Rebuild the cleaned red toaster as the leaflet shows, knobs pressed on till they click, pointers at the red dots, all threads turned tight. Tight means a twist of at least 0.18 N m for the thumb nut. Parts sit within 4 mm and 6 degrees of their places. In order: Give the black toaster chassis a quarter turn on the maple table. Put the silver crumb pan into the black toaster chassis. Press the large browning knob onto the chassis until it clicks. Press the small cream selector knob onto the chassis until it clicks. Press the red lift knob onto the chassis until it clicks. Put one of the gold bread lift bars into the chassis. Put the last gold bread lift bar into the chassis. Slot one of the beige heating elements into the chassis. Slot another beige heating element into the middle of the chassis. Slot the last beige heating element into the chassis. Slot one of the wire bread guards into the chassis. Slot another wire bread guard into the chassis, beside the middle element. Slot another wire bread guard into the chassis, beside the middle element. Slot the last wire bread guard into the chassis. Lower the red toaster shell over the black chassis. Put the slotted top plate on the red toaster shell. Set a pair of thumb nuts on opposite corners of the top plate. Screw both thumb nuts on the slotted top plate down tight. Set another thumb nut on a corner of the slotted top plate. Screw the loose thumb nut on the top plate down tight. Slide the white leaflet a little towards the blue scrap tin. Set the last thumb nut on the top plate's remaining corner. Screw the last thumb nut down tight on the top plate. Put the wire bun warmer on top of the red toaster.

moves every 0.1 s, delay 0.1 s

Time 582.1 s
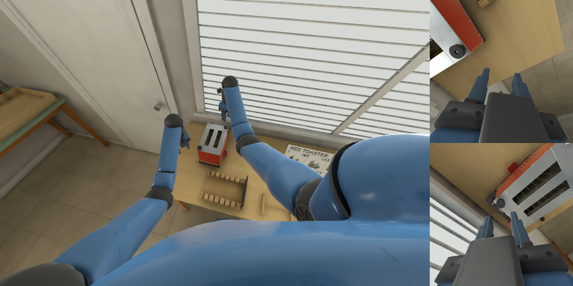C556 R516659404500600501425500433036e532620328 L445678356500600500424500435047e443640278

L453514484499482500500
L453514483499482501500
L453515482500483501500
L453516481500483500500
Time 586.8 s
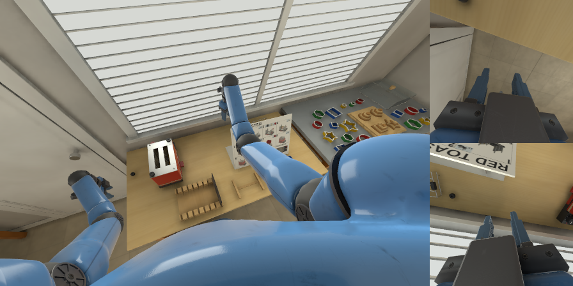C556 R516659405500600500425500433036e529620329 L345715309500600500546500411047e405641257

B508506446
B506504454
B504503464
B503502475
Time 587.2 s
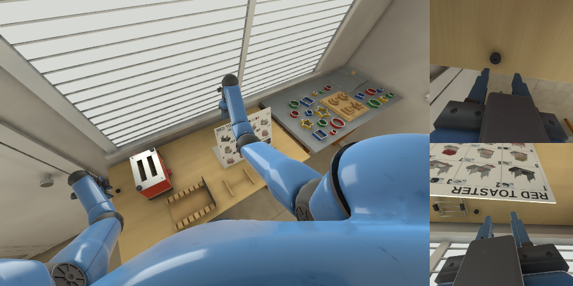C556 R516659405500600500425500433036e532620328 L345715309500600500546500411047e406641259

B502501486
hold
hold
R499499499
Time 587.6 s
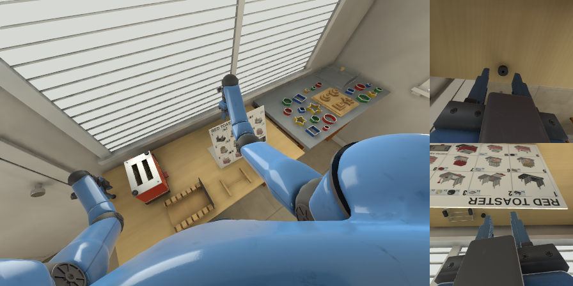C556 R516659405500600500425500433036e531620329 L345715309500600500546500411047e406641260

hold
hold
hold
L498499494500498500500
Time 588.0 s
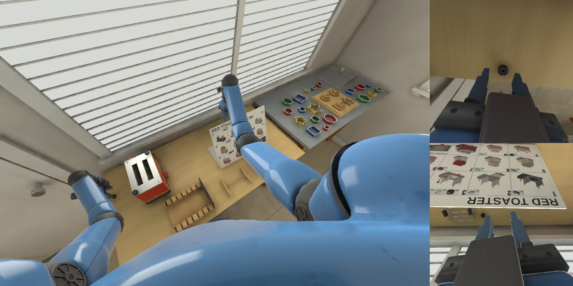C556 R516659405500600500425500433036e532620329 L345715309500600500546500411047e406641260

L495499489500497500500
L496500492
hold
hold
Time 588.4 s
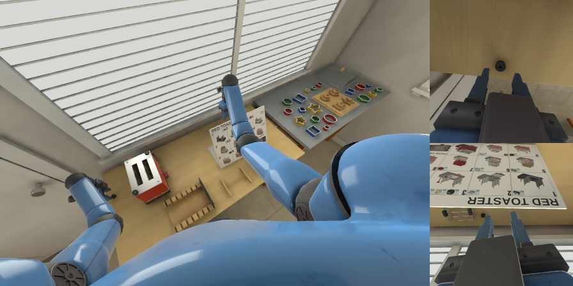C556 R516658405500600500425500433036e532620329 L344715306500600500548500412047e406642258

L500499500
hold
hold
L500510501
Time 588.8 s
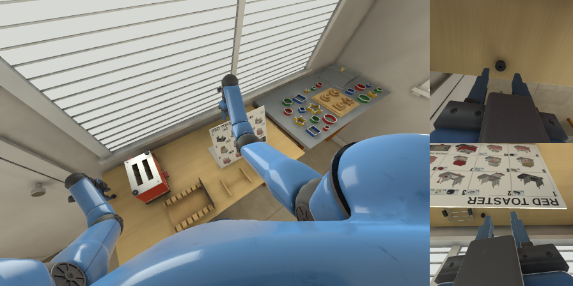C556 R516659405500600500425500433036e531620329 L344715306500600500548500412047e406642258

L501519502
L501522502
L500522501
L500517500
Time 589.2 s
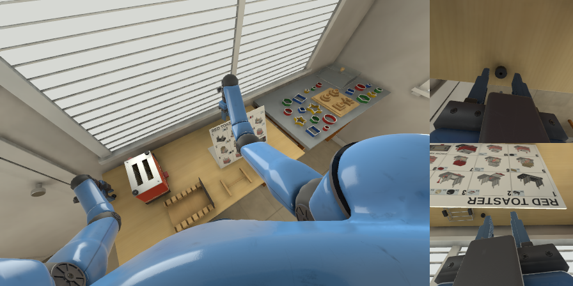C556 R516659405500600500425500433036e532620329 L344726307500600500548499412047e403639261

L500511500
L501506500
hold
hold
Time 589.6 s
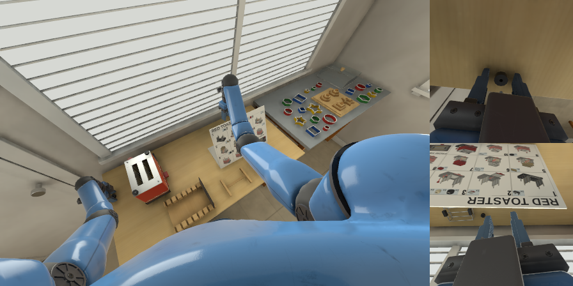C556 R516659405500600500425500433036e532620329 L344728307500600500548500412047e402638262

L500499499500499500460
L500500499500499500460
L500500500500500500460
hold
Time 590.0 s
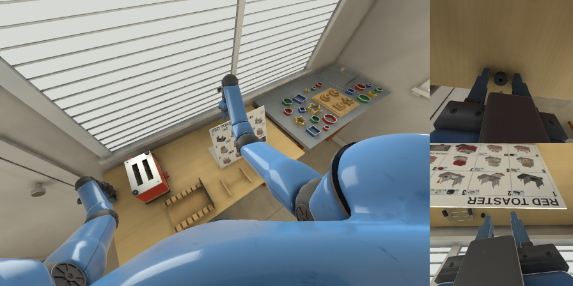C556 R516659405500600500425500433036e532620329 L344728307500600500549500413041e402638261

hold
L500499500500500500466
hold
hold
hold
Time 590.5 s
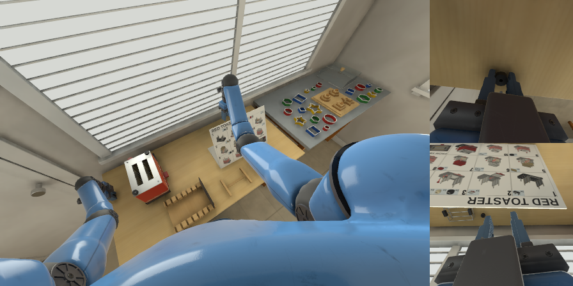C556 R516659405500600500425500433036e532620329 L344728307500600500549500413025e402638261

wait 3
L500494500
L500489500
L500489499
L501491499
